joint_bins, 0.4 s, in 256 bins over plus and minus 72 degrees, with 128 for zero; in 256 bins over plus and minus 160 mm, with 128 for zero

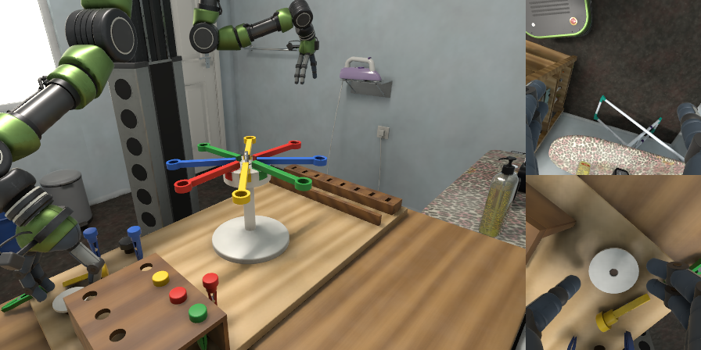R joints 86 18 50 39 -83 65, 181 -655 56, 0 0 -100, -94 -33 0, 66, tips 0 -42 145, 12 41 147, -12 41 147. L joints 21 -19 126 -33 -85 -125, 329 381 260, 0 0 -100, 17 99 0, 126, tips 0 75 145, 12 -74 147, -12 -74 147. Torso joints 842. Base. Camera 655 -944 449, -34 85 -41, 93 36 -3

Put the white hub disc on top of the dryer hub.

128 131 120 129 132 124 135 128 128 128 128 128 128 128 128 128 128 128 128 128 128 128 255 128 128 128 128 128 128 128 128 128 128 128 128 128
